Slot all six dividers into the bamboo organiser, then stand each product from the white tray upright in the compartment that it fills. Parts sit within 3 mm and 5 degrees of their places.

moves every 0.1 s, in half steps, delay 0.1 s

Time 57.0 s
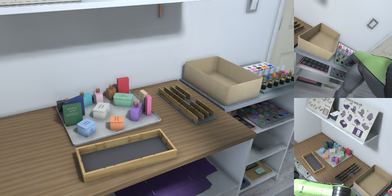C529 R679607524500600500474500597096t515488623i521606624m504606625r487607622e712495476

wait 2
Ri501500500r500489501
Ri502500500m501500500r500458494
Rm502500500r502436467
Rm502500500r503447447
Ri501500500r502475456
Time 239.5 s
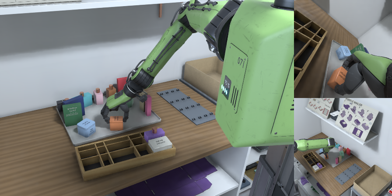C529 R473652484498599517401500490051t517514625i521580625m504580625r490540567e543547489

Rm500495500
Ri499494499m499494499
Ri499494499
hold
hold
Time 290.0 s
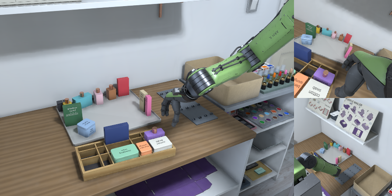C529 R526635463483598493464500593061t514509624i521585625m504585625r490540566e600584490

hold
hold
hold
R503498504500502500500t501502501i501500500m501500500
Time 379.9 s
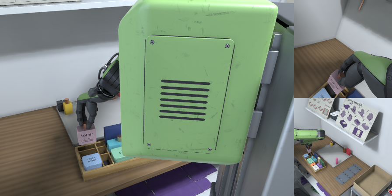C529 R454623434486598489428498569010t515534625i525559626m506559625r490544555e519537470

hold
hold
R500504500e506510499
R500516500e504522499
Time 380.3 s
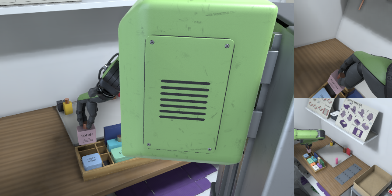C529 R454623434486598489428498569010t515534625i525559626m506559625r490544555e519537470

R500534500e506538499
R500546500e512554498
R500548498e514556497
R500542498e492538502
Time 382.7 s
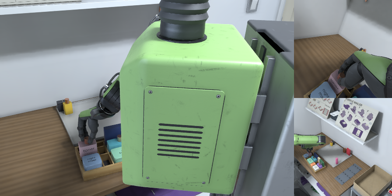C529 R454639434487599489426498567010t515534625i525559626m506559625r490544555e520552470

hold
hold
R500502500e498506500
R500514500e498514500
R500526500e498528500
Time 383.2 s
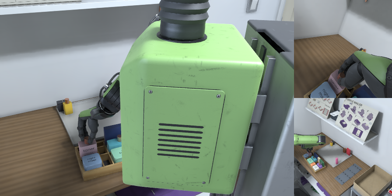C529 R454639434487599489426498567010t515534625i525559626m506559625r490544555e520552470

R500532498e498534500
R500526498e496526501
Re498512500
hold
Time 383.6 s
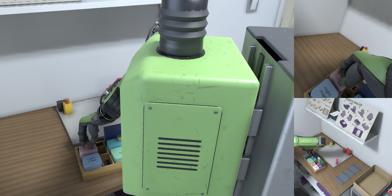C529 R454645434487599489426498567010t515534625i525559626m506559625r490544555e520558470

hold
hold
Rt504516495i497488496m500496498
Rt502507498i498495498m500498499
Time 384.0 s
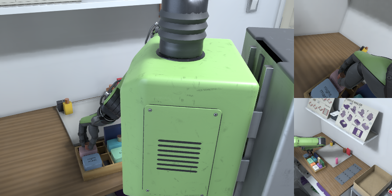C529 R454645434487599489425498567010t515534625i525559626m506559625r490544555e520558470

Rt500499500i500501500m500501500
Rt500498500i500502500m500502500
Rt500497500i500502500m500503500
Rt500496500i500503500m500504500
Rt500495500i500507499m500507500r500498503
Ri499505499m500504500r500499505
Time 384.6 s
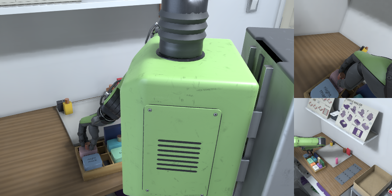C529 R454645434487599489425498567018t515530625i525563626m507563625r490543555e520559470

Rt500498500r500499505
Ri499500500r500499506
Rr500499505
Ri500499500r500499504
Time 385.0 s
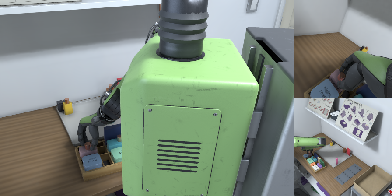C529 R454645434487599489425498567025t515527625i524567625m507567625r490541562e520559470

Rm500500501r500499503
hold
hold
R500498500
R500488500e500488500
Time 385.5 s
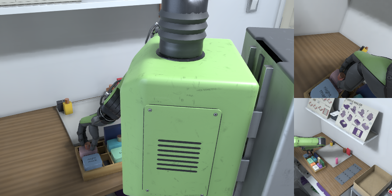C529 R454645434487599489426498567025t515527625i524567625m507567626r490540566e520559470

R500472500e502476500
R500464500e504468499
R500470500e502472500
R500484500e502486500
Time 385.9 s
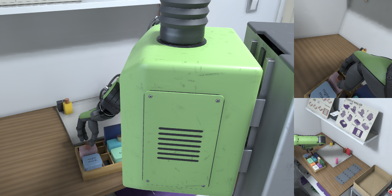C529 R454639434487599489425498567025t515527625i524567625m507567626r490540566e520554470

Re500496500
hold
hold
hold
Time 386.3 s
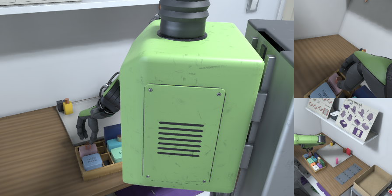C529 R454638434487599489426498567025t515527625i524567625m507567626r490540566e520552470

B500500504
B500500516
B500500535
B500500551
B500500561
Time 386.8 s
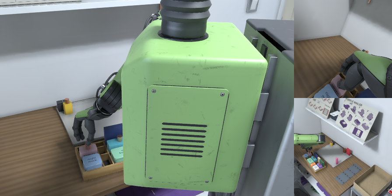C529 R450638431488599488423498563025t515527625i524567625m507567626r490540566e514552470

R498498498 B500500561
B500500555
B500500542
R502500500 B500500524
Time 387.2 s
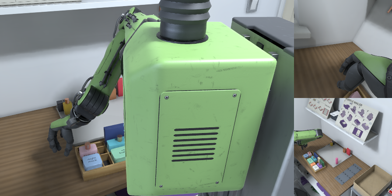C529 R435638416490599487413498549025t515527625i524567625m507567626r490540566e491551466

hold
R502500502
hold
R500500500
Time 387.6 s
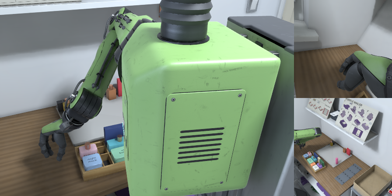C529 R433638412491599486411498545025t515527625i524567625m507567626r490540566e486551464

hold
hold
R488510513504496499500t500492500i500508500m500508500
R475522529506490499500t500484500i500516500m500516500e496498499
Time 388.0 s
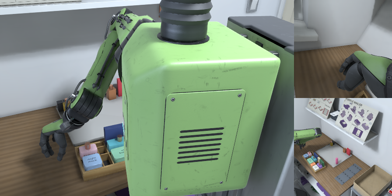C529 R433638412491599486411498545025t515527625i524567625m507567626r490540566e487551464

R459534551510482498500t500480500i500520500m500520500
R449540573514478499500
R444540588518474498500
R446534598518474498500
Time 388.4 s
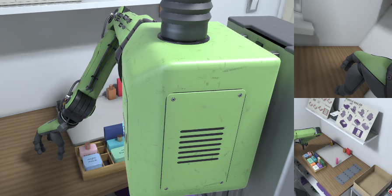C529 R425645423493599492406496535062t515509625i524586625m507586626r490540566e485550464

R447526604518474498500
R452516609518474500500
R456506610518474500500
R463498613518474500500
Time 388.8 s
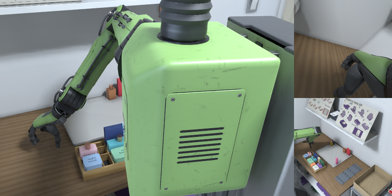C529 R413651445494600504401494515067t515506625i524588625m507588626r490540566e484549464

R467488614520474500500
R474480615520474500500
R480472614518474500500
R485464613518474500500
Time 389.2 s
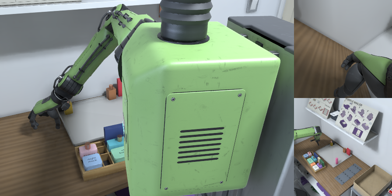C529 R406649470492598517400493494067t515506625i524588625m507588626r490540566e483548464

R493456609520476500500
R498448606520476500500
R504440603520476500500
R509434598520476500500
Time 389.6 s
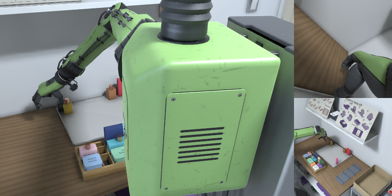C529 R404640494488595528403495475067t515506625i524588625m507588626r490540566e482547463

R515434589518476500500
R519436578516478501500
R515448556513484502500
R511464535510490500500
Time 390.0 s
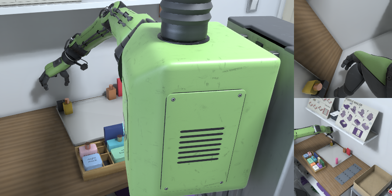C529 R406626513481591538409499458067t515506625i524588625m507588626r490540566e481546463

R505482517
hold
hold
hold
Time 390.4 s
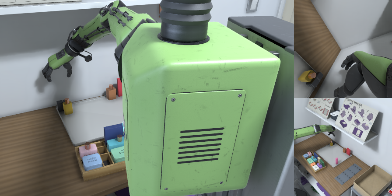C529 R408621518479589541411500454067t515506625i524588625m507588626r490540566e480546463

hold
hold
R500500498
hold
R500500498
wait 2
R502500500
R504502499
hold
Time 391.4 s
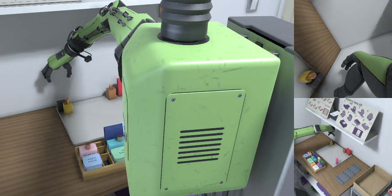C529 R407621518479589541411501454067t515506625i524588625m507588626r490540566e480546463

R502500500
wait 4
R500498500
hold
hold
hold
R500502498
R500512498e502514500
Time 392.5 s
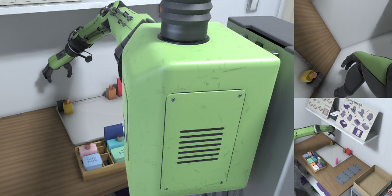C529 R408621518479589541411500454067t515506625i524588625m507588626r490540566e480546463

R502528500e502530500
R500542500e502542502
R498552502e504548501
R498554500e504550501
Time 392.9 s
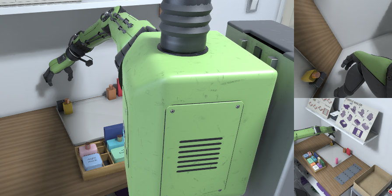C529 R408626518479589541411500454067t515506625i524588625m507588626r490540566e480551463

R500550500498500500500e504548501
R500546500e502546500
R500546502e502546500
R498546502e500546500
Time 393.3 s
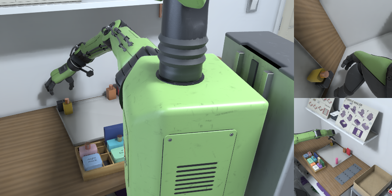C529 R408637518479589541411500454067t515506625i524588625m507588626r490540566e481562463

R498548502e500546500
R498546500e500546500
R498544500e500546500
R498536502e498542498
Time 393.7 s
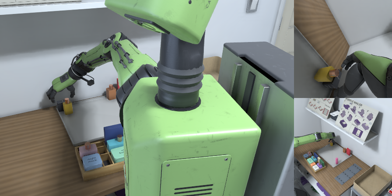C529 R408647518479589541411500454067t515506625i524588625m507588626r490540566e481572463

R498524502e498530498
hold
hold
hold
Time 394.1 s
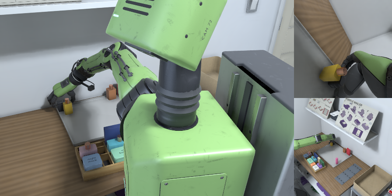C529 R408653519479589540411500454067t515506625i524588625m507588626r490540566e480578463

R502500498
hold
Rt502510500i497494500m497494500
Rt502511500
Ri498494500m498494500
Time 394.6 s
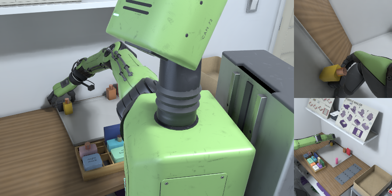C529 R408653518479589540411500454065t515507625i523587625m506587626r490540566e480578463

Ri499495500m500494500
Rt501505500i500496500
Ri500495500m500495499
Ri500494500m500494499
